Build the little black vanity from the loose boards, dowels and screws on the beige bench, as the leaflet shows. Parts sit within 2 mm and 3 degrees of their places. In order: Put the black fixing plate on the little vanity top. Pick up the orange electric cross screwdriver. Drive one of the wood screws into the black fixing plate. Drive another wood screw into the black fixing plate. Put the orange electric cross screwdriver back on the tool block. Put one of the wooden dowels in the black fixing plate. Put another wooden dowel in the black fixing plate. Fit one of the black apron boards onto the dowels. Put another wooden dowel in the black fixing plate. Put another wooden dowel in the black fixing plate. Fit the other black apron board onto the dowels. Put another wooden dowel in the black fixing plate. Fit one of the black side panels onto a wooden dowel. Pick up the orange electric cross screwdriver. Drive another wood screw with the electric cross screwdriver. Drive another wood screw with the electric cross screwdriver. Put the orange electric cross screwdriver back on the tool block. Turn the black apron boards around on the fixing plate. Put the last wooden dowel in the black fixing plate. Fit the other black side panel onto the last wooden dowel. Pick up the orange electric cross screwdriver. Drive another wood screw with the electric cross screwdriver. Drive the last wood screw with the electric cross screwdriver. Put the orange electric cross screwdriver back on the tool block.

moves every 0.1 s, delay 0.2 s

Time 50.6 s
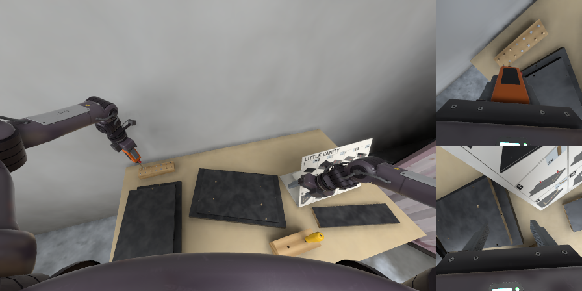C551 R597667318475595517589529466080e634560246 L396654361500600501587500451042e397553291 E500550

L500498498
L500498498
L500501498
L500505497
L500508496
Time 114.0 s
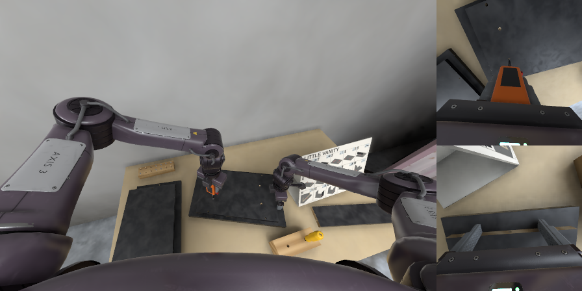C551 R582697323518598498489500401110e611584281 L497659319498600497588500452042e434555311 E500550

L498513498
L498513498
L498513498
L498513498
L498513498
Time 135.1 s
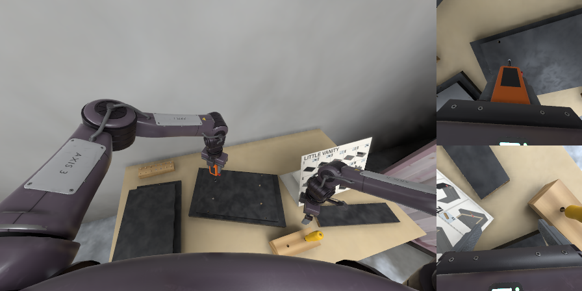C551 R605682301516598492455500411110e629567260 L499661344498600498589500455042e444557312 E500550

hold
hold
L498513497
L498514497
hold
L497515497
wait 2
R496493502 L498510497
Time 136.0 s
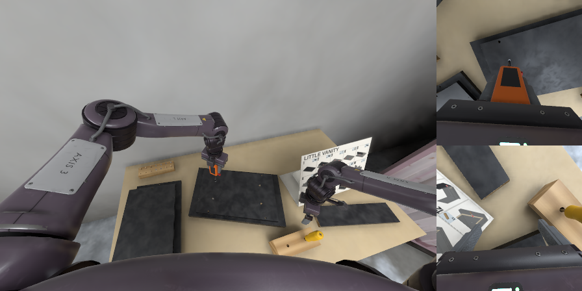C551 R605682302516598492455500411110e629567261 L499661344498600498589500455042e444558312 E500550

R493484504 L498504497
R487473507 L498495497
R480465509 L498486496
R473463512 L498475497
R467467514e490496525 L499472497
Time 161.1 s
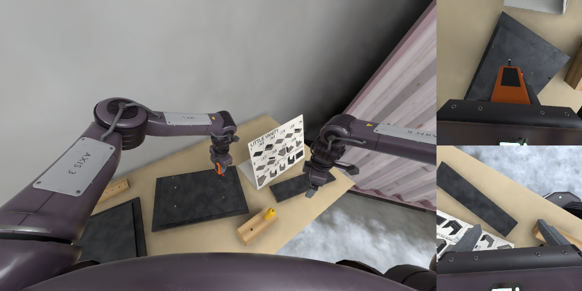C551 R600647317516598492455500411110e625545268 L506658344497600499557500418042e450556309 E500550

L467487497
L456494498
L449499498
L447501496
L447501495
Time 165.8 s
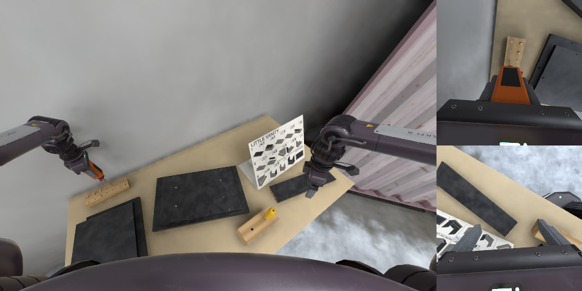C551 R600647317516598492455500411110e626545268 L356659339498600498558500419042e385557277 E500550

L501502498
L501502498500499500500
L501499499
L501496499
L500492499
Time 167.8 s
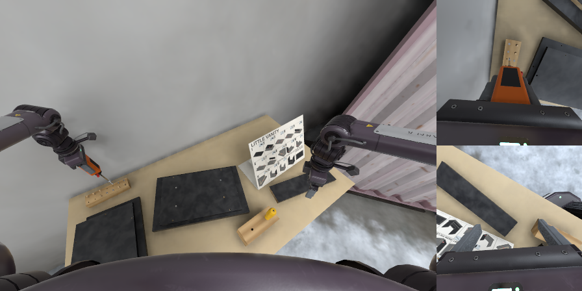C551 R600647317516598492455500411110e627545268 L361648338498600498559500419042e382552273 E500550

L551482493
L551482493
L552484493e502494503
L552488493e505493509
L553491493e506493511
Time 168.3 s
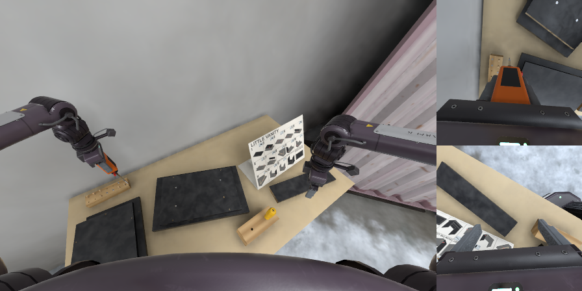C551 R600647317516598492455500411110e626545268 L388639335497600499559500419042e379549266 E500550

L553495493
L553497493
L554498493e514491523
L553499494e516490525
L553499494e518493526
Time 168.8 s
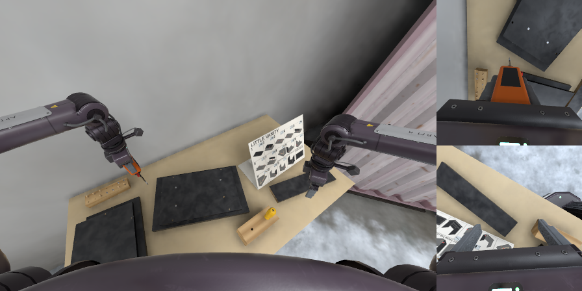C551 R600646317516598492455500411110e626545268 L417636332497600499559500419042e382546271 E500550

L553499493e522494528
L553498493e526489529
L553497493e529489529
L553498493e532494529
L553499492
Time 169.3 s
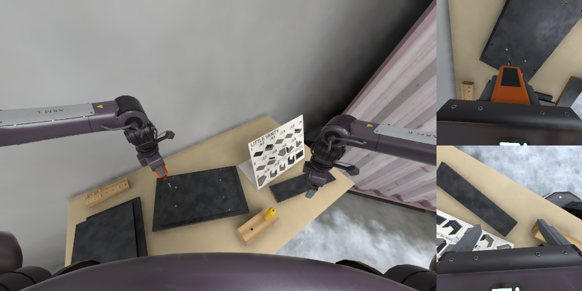C551 R600647317516598492455500411110e626545268 L446636328497600498559500419042e392541285 E500550

L552500493
L551502493
L551506494
L551509493
L550510493e546506518
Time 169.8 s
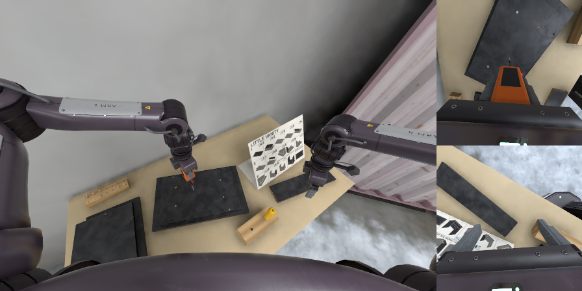C551 R600647317516598492455500411110e626545268 L475637325497600498559500419042e411540300 E500550

L549511493e550497514
L547511493e550501511
L543509494e545506507
L532507495e532508504
L520504497
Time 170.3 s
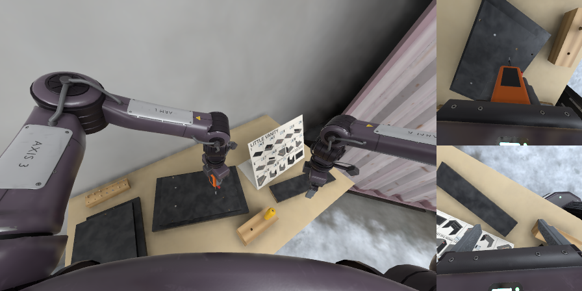C551 R600647317516598492455500411110e625545268 L503645321497600498559500419042e436543309 E500550

L509500498
hold
hold
hold
hold
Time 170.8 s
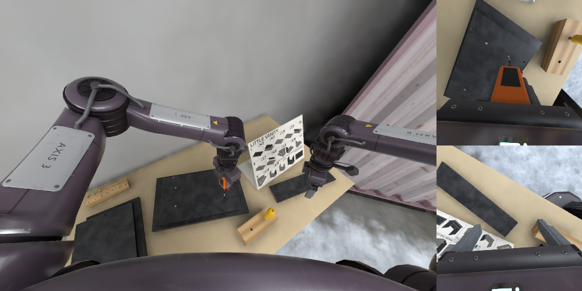C551 R600647317516598492455500411110e625545268 L511647321498600498559500419042e446545310 E500550

hold
L498499499
L497499499
hold
hold
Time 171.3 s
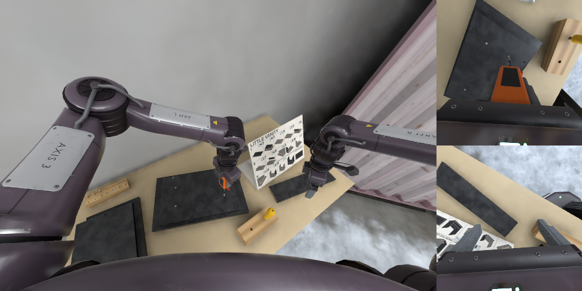C551 R600647317516598492455500411110e625545268 L510647321498600498559500419042e446545310 E500550

hold
L499500499
L498502499
L498505499
L498506499
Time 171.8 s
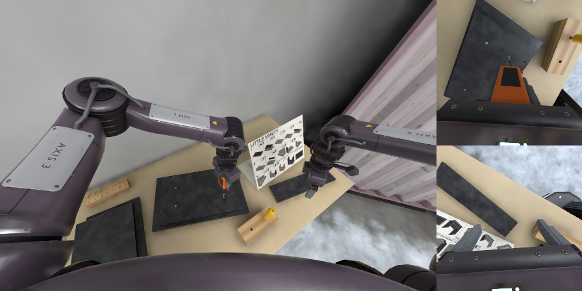C551 R600647317516598492455500411110e625545268 L510647321498600498559500419042e446546310 E500550

L498505499
L498503499
hold
hold
hold
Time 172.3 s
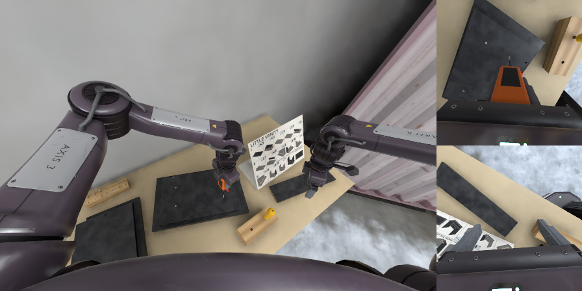C551 R600647317516598492455500411110e625545268 L510651321498600498559500419042e446548310 E500550

L500499499
L500500499
L500501499
L500503499
L499504498
L499504498
L499504499
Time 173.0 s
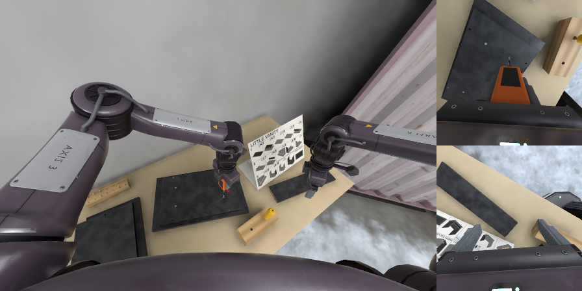C551 R600647317516598492455500411110e625545268 L510652321498600498559500419042e447548310 E500550

L499504499
L498504499
L498504499
L499502499
hold
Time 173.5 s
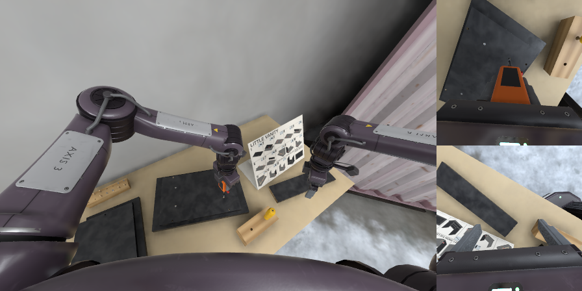C551 R600647317516598492455500411110e625545268 L510655321498600498559500419042e448550310 E500550

hold
L499499498
L499501498
L499504498
L499505498
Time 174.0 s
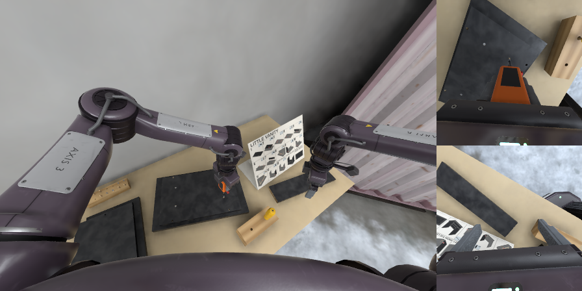C551 R600647317516598492455500411110e625545268 L510656321498600498559500419042e448551310 E500550

L499507497
L499510497
L498511497
L497512497
hold
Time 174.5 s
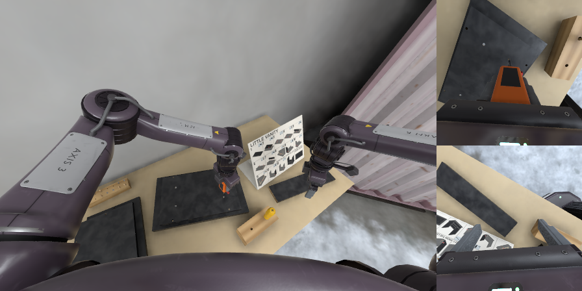C551 R600647318516598492455500411110e625545270 L511657321498600499559501419042e448552311 E500550

L498512498
L498512497
L498512497
L498512497
L498512497
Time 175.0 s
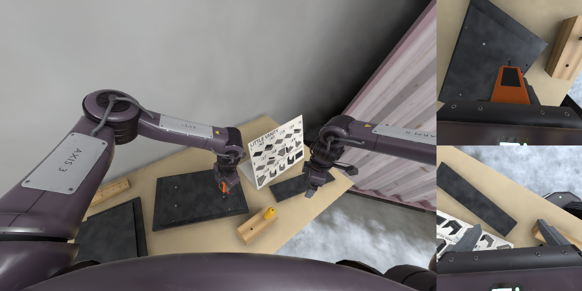C551 R600647318516598492455500411110e625545270 L511657322497600499559501420042e449552311 E500550

L498512497
L498512497
L498512497
L498512497
hold
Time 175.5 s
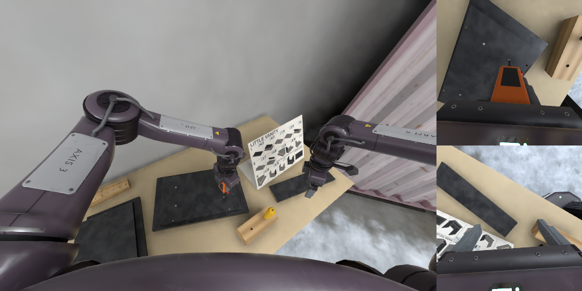C551 R600647318516598492455500411110e625545270 L511658321497600499559501420042e449552311 E500550

L498512497
hold
L498512497
hold
L498512497
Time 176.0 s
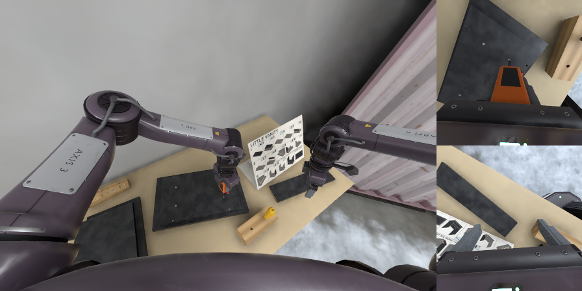C551 R600647318516598492455500411110e625545270 L511658321497600499560501420042e449553311 E500550

hold
L498512497
L498512497
L498512497
L498512497
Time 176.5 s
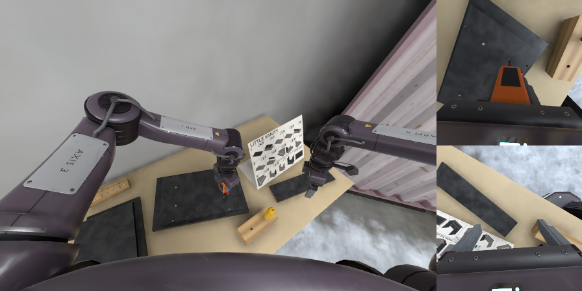C551 R600647318516598492455500411110e625545270 L511659321497600499560501420042e449553311 E500550

L498512497
L499513497
hold
hold
L498512497
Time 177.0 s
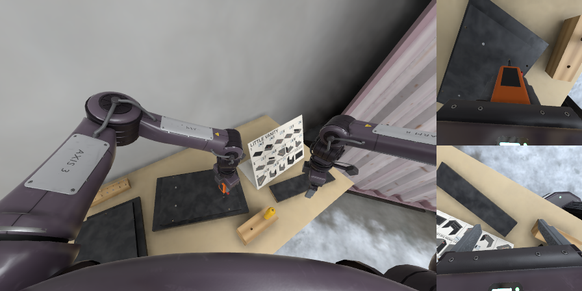C551 R600647318516598492455500411110e625545270 L511659322497600499560501420042e449553311 E500550

L498513497
hold
hold
hold
L498513497
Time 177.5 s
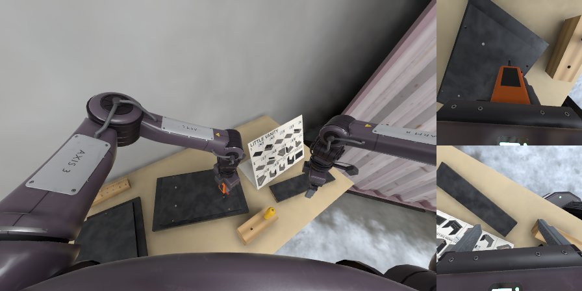C551 R600647318516598492455500411110e625545270 L511660322497600499560501420042e450554311 E500550

hold
hold
hold
L498513497
hold
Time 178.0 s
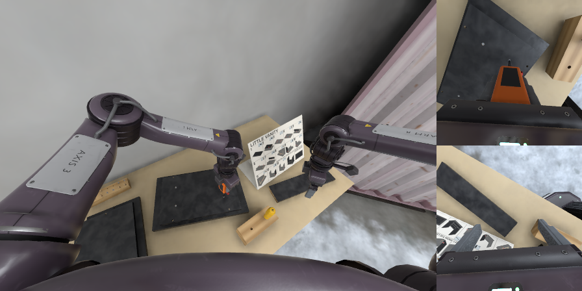C551 R600647318516598492455500411110e625545270 L511660322497600499560501420042e449554311 E500550

hold
hold
L498512497
L498513497
hold
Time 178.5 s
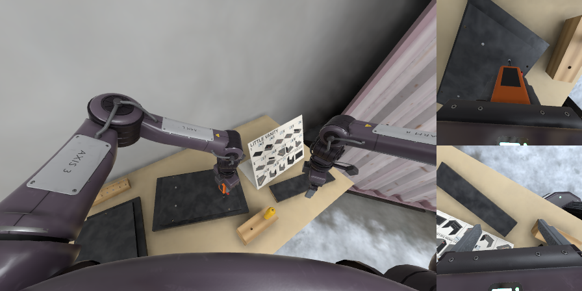C551 R600647318516598492455500411110e625545270 L511661322497600499560501420042e449554311 E500550

hold
hold
hold
L498512497
L498512497
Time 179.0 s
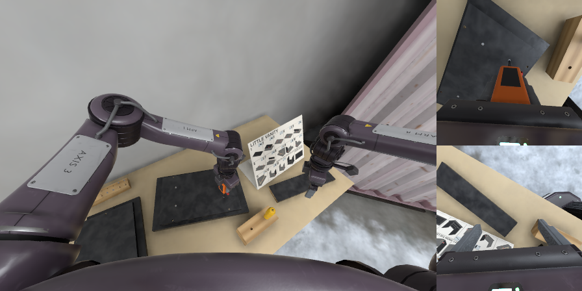C551 R600647318516598492455500411110e625545270 L511661322497600499560501420042e450554311 E500550

hold
hold
L498507497
L498501497
L499493497
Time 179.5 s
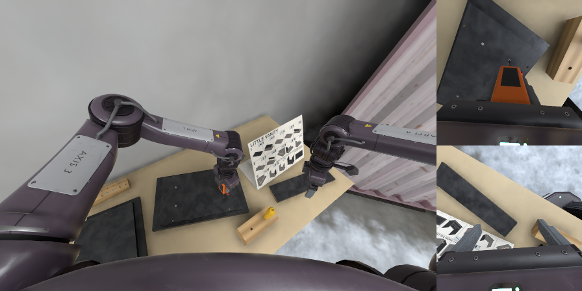C551 R600647318516598492455500411110e625545270 L511661322497600499561501421042e450555311 E500550

L499485497
L498475497
L494472498500501500500
L486473499500502500500
L478475500500502500500
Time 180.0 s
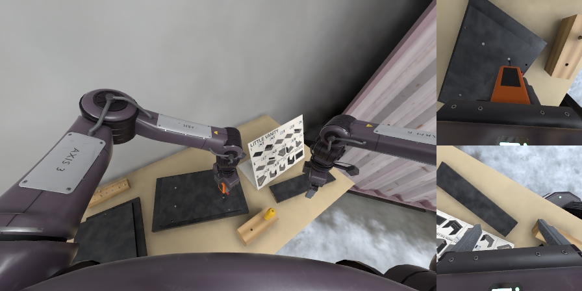C551 R600647317516598492455500411110e625545268 L510655320498600498559500419042e447551310 E500550

L467478501499503500500
L459480501499505500500
L458481501499505500500
L462483500500504500500
L471488500500503500500
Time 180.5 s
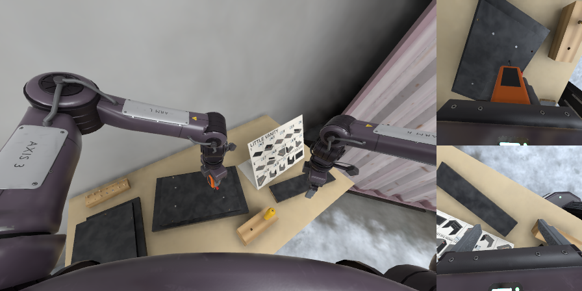C551 R600647317516598492455500411110e625545268 L496643321498600498554500416042e432542308 E500550

L482492500500502500500
L492495500
L498498499
L499499499
hold
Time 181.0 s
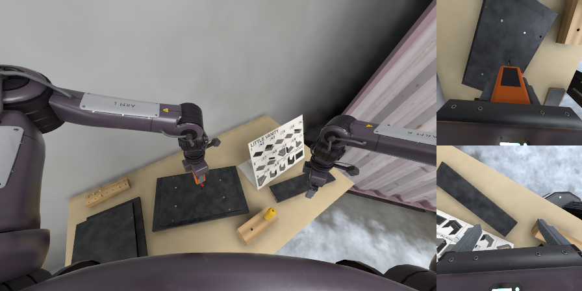C551 R600647317516598492455500411110e626545268 L484637322498600498549499413042e420538304 E500550

hold
hold
hold
L499499499
hold
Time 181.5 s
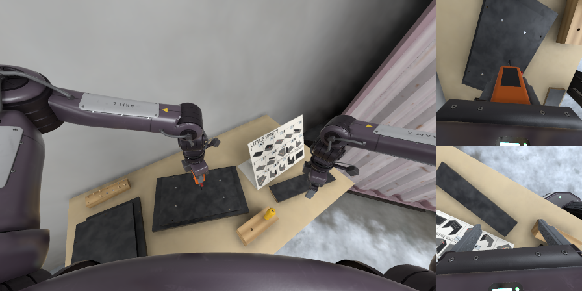C551 R600647317516598492455500411110e626545268 L483637322498600498549499413042e420538304 E500550

hold
B498497500
B494491500
B487481500
B480471500
B474462500
B469455499
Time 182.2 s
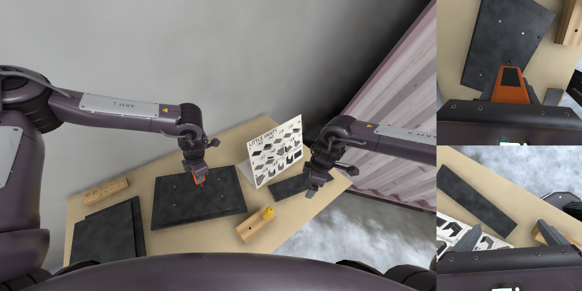C551 R601647316517598492455500411110e628545267 L484637321498600497550499413042e422538302 E500550

B466451499
B465448500
L498500500 B465448501
B466450501
B469454500
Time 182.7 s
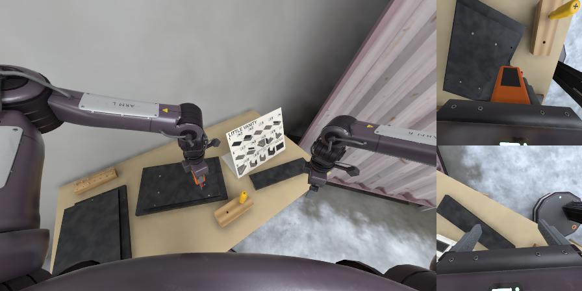C551 R600647317516598492455500411110e625545268 L483637322498600498549499413042e420538304 E500550

B472459499
B477466500
B482474500
B489484500
hold
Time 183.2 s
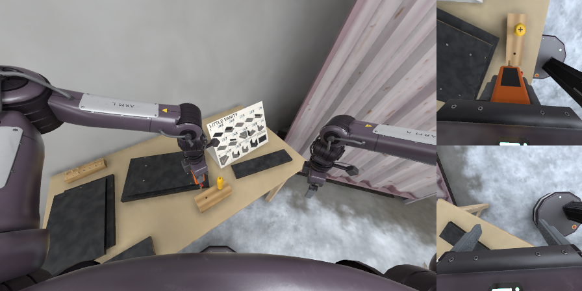C551 R599647318516598492455500411110e624545270 L482637322497600498550499413042e418538304 E500550

hold
hold
hold
L503497496500501500500
hold
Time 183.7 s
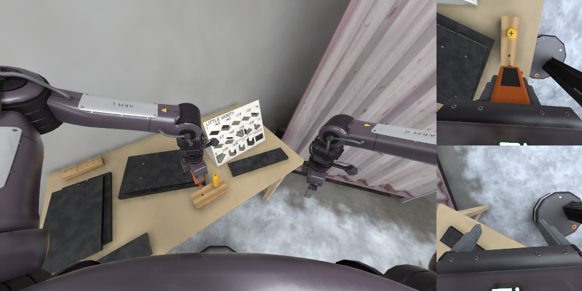C551 R600647317516598492455500411110e625545269 L483638322498600497550499413042e420538303 E500550

hold
hold
hold
hold
L499503499
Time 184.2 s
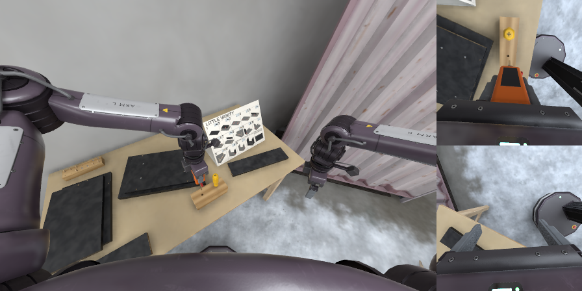C551 R600647317516598492455500411110e625545269 L483637322498600498549499413042e419538304 E500550

L500509498501499500500
L499513499501498500500
L498515500501498500500
L497514500
L498511499500499500500
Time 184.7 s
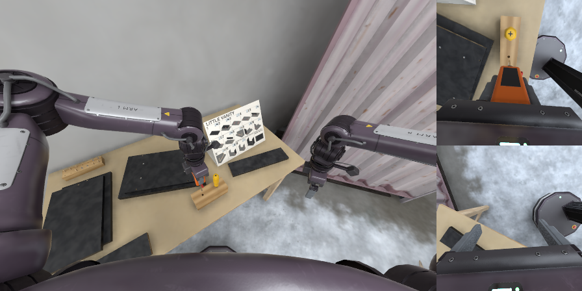C551 R600647317516598492455500411110e625545268 L483641322498600498550499414042e420540304 E500550

hold
L499500498
hold
hold
L499501499
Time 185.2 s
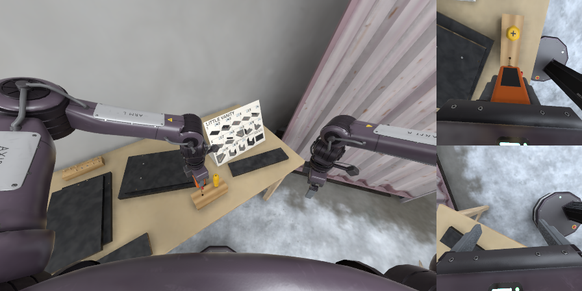C551 R600647317516598492455500411110e626545268 L483646322498600498552500414042e421543305 E500550

L499504499
L499508499
L500510498501499500500
L500511498
L499510499
